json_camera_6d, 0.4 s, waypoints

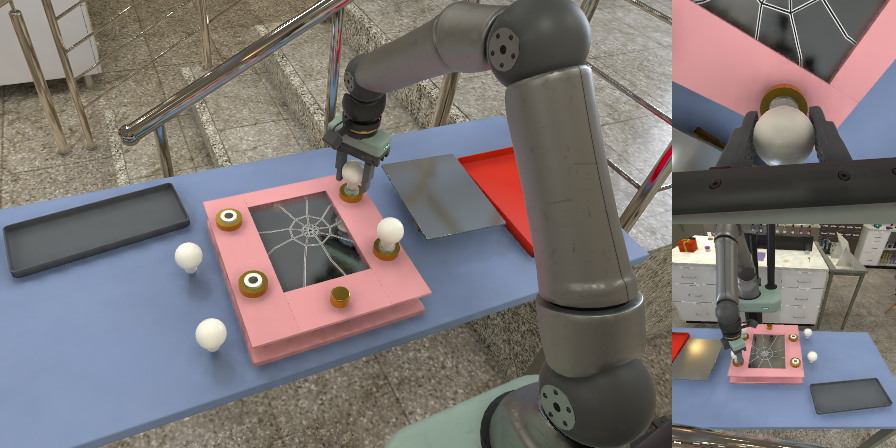R 34 -88 1018, -8 70 71, -84 -43 32, 46. Base. Camera 1626, 8 -70 -71
{"arm": {"position": [0.034, -0.088, 1.018], "rotation": [-0.529, 0.576, -0.623, -0.845, -0.429, 0.321], "gripper": 0.046}, "base": [0.000, 0.000, 0.000]}

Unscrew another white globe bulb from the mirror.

{"arm": {"position": [0.034, -0.088, 1.018], "rotation": [0.371, 0.679, -0.634, -0.925, 0.211, -0.315], "gripper": 0.042}, "base": [0.000, 0.000, 0.000]}
